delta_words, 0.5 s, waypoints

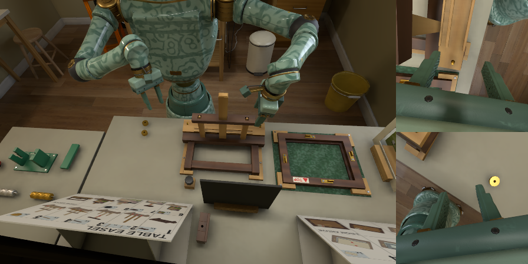R -214 602 574, 13 96 -27, -77 -7 -64, 43. L 163 599 490, -16 98 14, 14 -11 98, 67. Base. Camera 1584, -6 81 58, 100 8 0

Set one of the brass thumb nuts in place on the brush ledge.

R left 61 down 42 near 2 tipaway 19 cw 16 tipleft 7 L left 64 up 56 away 52 tipnear 7 cw 10 tipleft 2 B500500500
